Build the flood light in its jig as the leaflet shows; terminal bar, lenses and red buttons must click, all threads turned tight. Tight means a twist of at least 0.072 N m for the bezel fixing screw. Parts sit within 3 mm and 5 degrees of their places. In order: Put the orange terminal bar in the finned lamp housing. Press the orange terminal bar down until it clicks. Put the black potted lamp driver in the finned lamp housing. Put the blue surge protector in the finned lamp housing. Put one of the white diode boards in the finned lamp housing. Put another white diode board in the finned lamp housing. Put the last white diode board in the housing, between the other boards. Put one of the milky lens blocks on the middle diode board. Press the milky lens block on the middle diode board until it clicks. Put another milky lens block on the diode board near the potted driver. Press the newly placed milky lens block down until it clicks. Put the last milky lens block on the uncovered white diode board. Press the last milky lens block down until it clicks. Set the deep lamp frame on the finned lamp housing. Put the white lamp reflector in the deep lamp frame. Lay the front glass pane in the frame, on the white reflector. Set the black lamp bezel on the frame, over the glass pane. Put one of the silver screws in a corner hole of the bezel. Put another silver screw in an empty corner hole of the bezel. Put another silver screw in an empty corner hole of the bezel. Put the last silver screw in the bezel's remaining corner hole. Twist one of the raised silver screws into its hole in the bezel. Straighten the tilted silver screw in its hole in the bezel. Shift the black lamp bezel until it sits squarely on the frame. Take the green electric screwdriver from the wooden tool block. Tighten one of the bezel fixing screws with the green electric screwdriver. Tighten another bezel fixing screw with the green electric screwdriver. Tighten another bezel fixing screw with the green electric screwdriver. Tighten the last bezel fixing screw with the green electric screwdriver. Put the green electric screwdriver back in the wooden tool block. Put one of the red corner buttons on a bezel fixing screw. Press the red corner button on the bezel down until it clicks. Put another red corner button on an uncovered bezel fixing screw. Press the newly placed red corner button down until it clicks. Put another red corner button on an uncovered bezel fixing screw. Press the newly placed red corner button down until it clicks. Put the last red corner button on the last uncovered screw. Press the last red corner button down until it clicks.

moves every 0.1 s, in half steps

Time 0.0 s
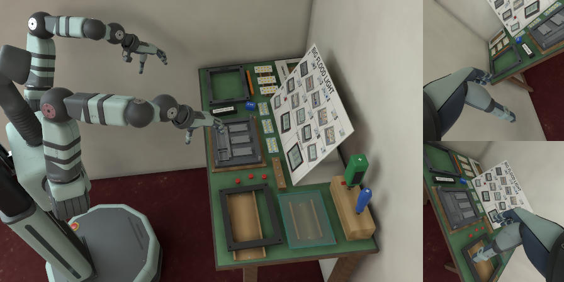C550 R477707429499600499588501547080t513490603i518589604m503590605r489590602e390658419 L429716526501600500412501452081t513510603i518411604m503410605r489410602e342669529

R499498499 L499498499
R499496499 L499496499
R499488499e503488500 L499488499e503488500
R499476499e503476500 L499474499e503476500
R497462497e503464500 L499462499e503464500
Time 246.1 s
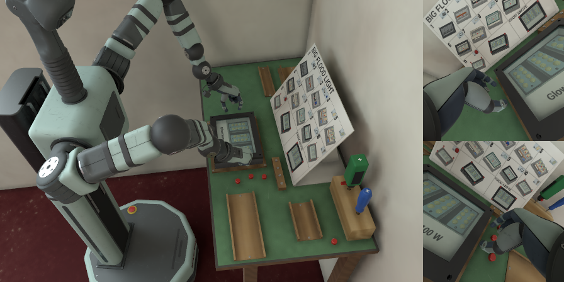C550 R504757441498596527600501503023t512514604i513564605m505537562r491534555e464655386 L502755502504598478401502487023t512485604i513436605m505463562r492466555e449647533

hold
R499500499 L499500499
R496508498 L498506494
R496514498 L496512493
R497500497 L497498497
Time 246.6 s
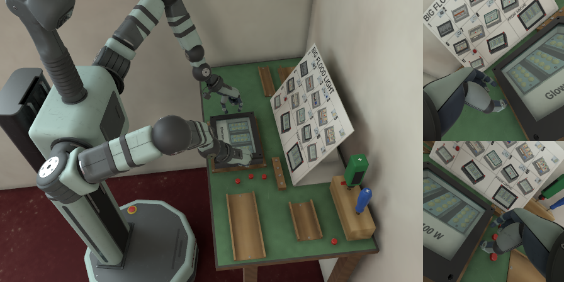C550 R504759441498596527600501503023t512514604i513564605m505537562r491534555e465656387 L502757501504598478401501487023t512485604i513436605m505463562r492466555e451648533

R499482496501500499500 L499482501
R499478496 L497478500
R497486497 L496486498
hold
R499498499 L500498500
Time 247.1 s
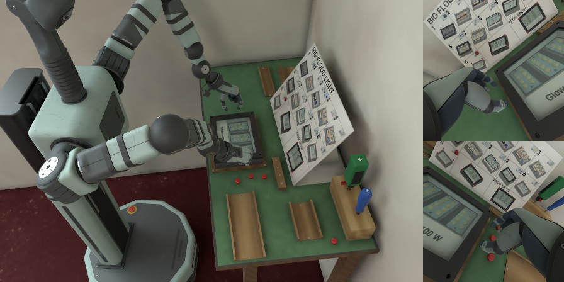C550 R504755440499596528600500503023t512514604i513564605m505537562r491534555e464654386 L502753502504598478401502487023t512485604i513436605m505463562r492466555e449646533

hold
hold
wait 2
R497498497 L497498497
R496500496 L498498494
hold
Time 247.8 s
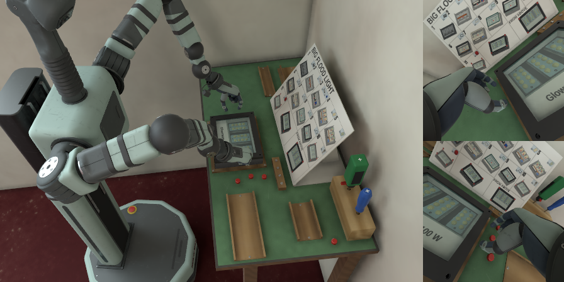C550 R504755440499596528600501503023t512514604i513564605m505537562r491534555e464654386 L502753502504598478401502487023t512485604i513436605m505463562r492466555e449646532

hold
L497498500
R499498499
R497494487499500501500
R489488464496500501500
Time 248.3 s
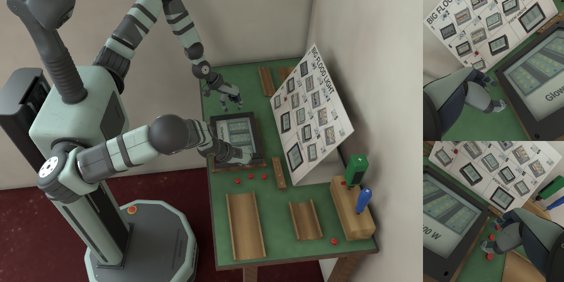C550 R504755439498596527600501503023t512514604i513564605m505537562r491534555e464654385 L502753501504598478401502487023t512485604i513436605m505463562r492466555e449646532

R482482438494500500500
R477478414490500498500
R473478401489500499500
R472482394487500501500
R472482394487500501500
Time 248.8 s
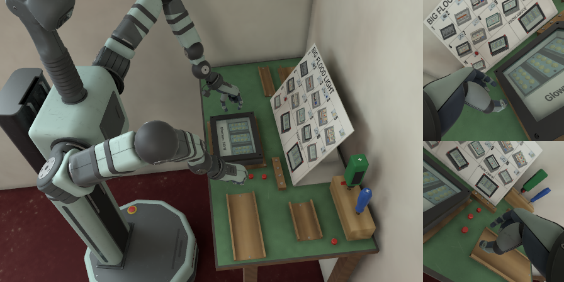C550 R498750415499598518600501503023t512514604i513564605m505537562r491534555e460644372 L502753501504598478401502487023t512485604i513436605m505463562r492466555e449646532

R471482392486500499500
R471482392486500499500
R471482392486500499500e463478426
R472484394487500501500e458482422
R474484395487500501500e455484425
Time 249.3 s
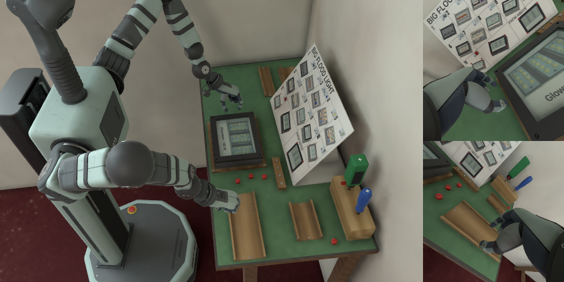C550 R491746387499600507600501503023t512514604i513564605m505537562r491534555e450637354 L502753501504598478401502487023t512485604i513436605m505463562r492466555e449646533

R476488404487500501500e454488434
R478492421490500501500e461496444
R483498445493500501500
R492498473
hold
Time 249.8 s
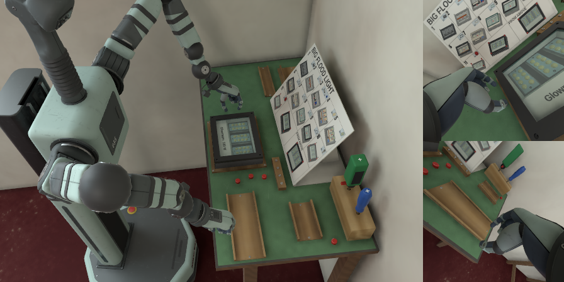C550 R487744372499600500600501503023t512514604i513564605m505537562r491534555e441636341 L502753501504598478401502487023t512485604i513436605m505463562r492466555e449646532

hold
hold
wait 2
Lt500502501i499497501
Lt500508502i499490501
Lt501516501i500481500
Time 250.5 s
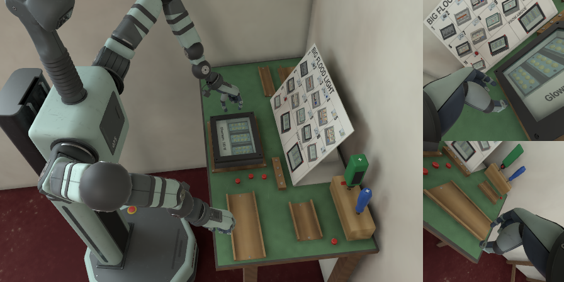C550 R488744372499600500600501503023t512514604i513564605m505537562r491534555e441636341 L502753501504598478401502487028t512488605i512432606m505463562r492466555e449646532

Lt501519499i501480498
Li501488498
Li500493498
Lt500505499
Lt500504499i500498499
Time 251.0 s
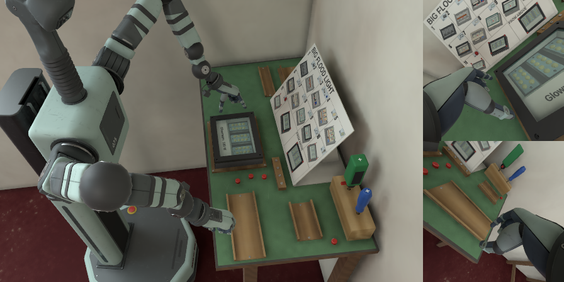C550 R488744372499600500600501503023t512514604i513564605m505537562r491534555e441636341 L502753501504598478401502487057t513507604i512412604m505463562r492466555e449646532

hold
L500498497t499496501i500501500
L509494484503506500500t500492499i500504501
L522490464506514500500t500489495i500507501
L536490441507522502500t500488489i500510497
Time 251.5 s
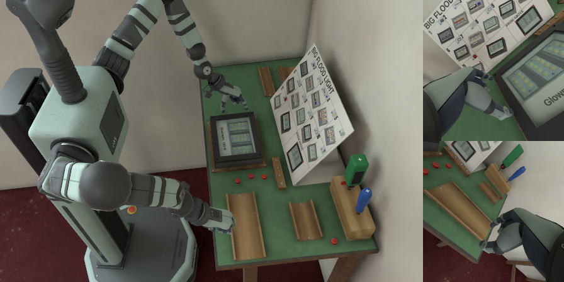C550 R487744373499600500600501503023t512514604i513564605m505537562r491534555e441636341 L504752498503598480400502492049t513501603i513416605m505463562r492466555e452645529

L546494425508528501500t500489488i500510492
L550494415508530501500t500490491i500510488
L552494414509532498500t501490495i500509490
L553494415509532498500t501490498i501509494
L553496415509532498500t501490499i501510498
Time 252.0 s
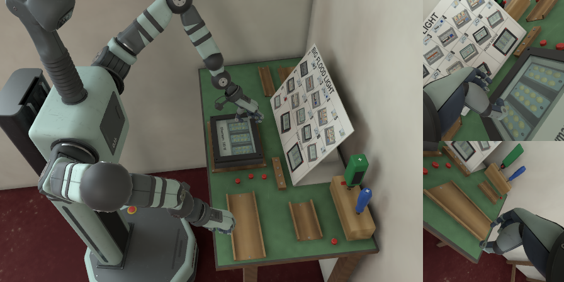C550 R488744372499600500600501503023t512514604i513564605m505537562r491534555e441636341 L517751478499599488402501519024t514485591i513433592m505463562r492466555e464644512

L553494415509532498500t501491500i501510500
L553494415509532498500t501496500i501506500
L553498415507532496500t500498499i501506498m500500499r500500499
L552502417509532495500t499508500i500501500m500500501r500500501
L547514423509532495500t499505500i500503500
